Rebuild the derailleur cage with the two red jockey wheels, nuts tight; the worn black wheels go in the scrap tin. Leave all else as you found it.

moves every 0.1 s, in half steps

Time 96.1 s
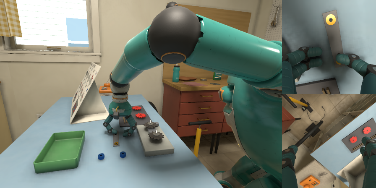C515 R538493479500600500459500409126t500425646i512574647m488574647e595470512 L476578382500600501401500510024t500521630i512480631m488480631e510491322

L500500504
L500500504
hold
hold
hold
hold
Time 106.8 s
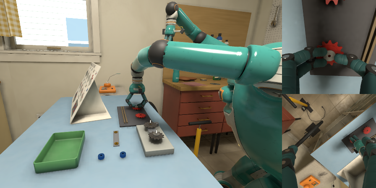C515 R538493479500600500459500409126t500425646i512574647m488574647e595470512 L491573450500600500402500480012t500518630i512489631m488489631e513498380

Lt500498499i500501500m500501500
Lt500501500i500499500m500499500
Lt500502500i500498500m500498500
Lt500504500i500496500m500496500
L500492500t500505500i500494500m500494500
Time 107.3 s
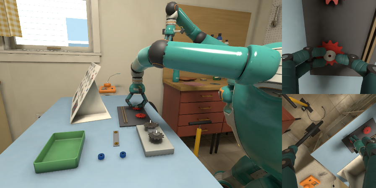C515 R538493479500600500459500409126t500425646i512574647m488574647e595470512 L491573450500600500402500480017t500521629i512486631m488486631e513498380

L500482498t500507500i500490500m500489500
L501464490t500504500i500491500
L506452477m500494500
L510446453
L515450426500502500500t500499500e485444421
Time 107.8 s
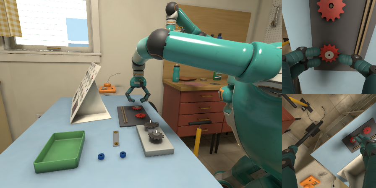C515 R538493479500600500459500409126t500425646i512574647m488574647e595470512 L492562442500600500402500480032t500526629i512477631m488477631e511491373

L520460410
L523474405500500500500
L523486401
L521490402
L521494400
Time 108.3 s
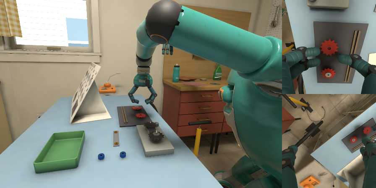C515 R538493479500600500459500409126t500425646i512574647m488574647e595469512 L499556415499600501402499481031t500525629i512476631m488477631e509481346

L523498399
L523500399
L521500402498500500500
L521502402e530498409
L523504401e538498408
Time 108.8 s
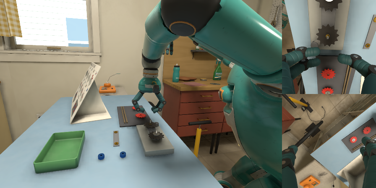C515 R538494479500600500459500409126t500425646i512574647m488574647e595470512 L505557390499600501402499480031t500525629i512476631m488477631e515479319

L523508401
L521512402
L520522412
L515532428
L508540459
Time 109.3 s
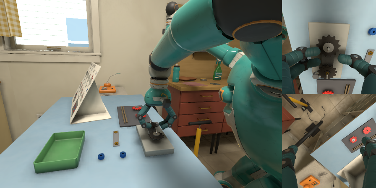C515 R538493479499600500459500409126t500425646i512574647m488574647e595470512 L511563365500600501402500480031t500525629i512476631m488477631e527483296

L503540488
L500526500
hold
hold
hold
L502502502t500495500i500505500m500505500
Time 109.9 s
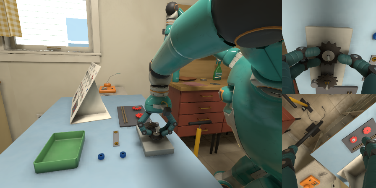C515 R538493479500600500459500409126t500425646i512574647m488574647e595470512 L511567364500600500402500481031t500525629i512476631m488477631e527485295

L502506502
Li500505500m500505500
Lt500497500i500505500m500505500
Li500505500m500505500
Lt500498500i500505500m500505500
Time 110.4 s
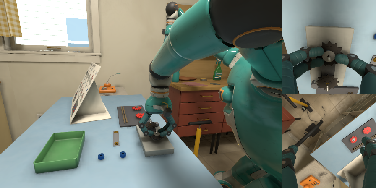C515 R538493479500600500459500409126t500425646i512574647m488574647e595470512 L511568365500600500402500481018t500519630i512483631m488484631e526485296

Lt500502500i500505500m500505500
Lt500501500i500501500m500501500
Lt500498499i500501499m500501499
Lt500495498i500501499m500501499
hold
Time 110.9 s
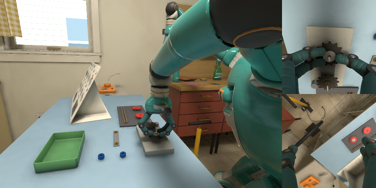C515 R538493479500600500459500409126t500425646i512574647m488574647e595470512 L511568365500600500402500481015t500519629i512486630m488486631e527485296

Lt500495499i500503499m500503499
Lt500497499
Lt500496499i500504499m500504499
L500498500t500496498
L500494500
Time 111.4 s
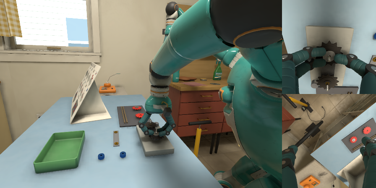C515 R538493479500600500459500409126t500425646i512574647m488574647e595470512 L511567365500600500402500481013t500518630i512487630m488487630e527485295

L500490500t500494497i500505498m500505498
L500486500
L500484500
L500482500
L500476500
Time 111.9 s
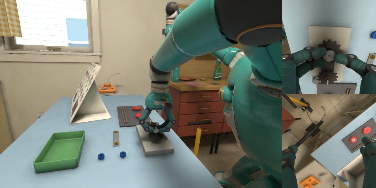C515 R538493479500600500459500409126t500425646i512574647m488574647e595470512 L511564365500600500402500481012t500518630i512488630m488488630e528484295

L498472504
L492472527e488482521
L489476555
L483484580
L480492592t500493496i500503500m500502500
